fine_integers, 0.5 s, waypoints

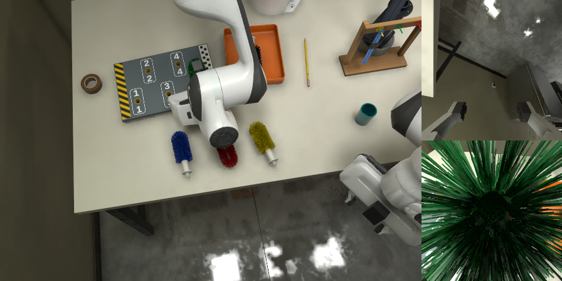R 480 -284 56, -42 -73 -54, -87 50 0, 17. L 516 263 170, 40 -9 -91, 9 99 -5, 70. Camera 826 150 1013, -23 -29 -93, -68 73 -6
48050,-28376,5572,11057,-19049,6005,1742,51585,26340,16983,1139,27185,-1001,7012

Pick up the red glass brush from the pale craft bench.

48345,-28626,5569,8462,-20106,4515,1502,51585,26345,16985,1140,27185,-1000,7012
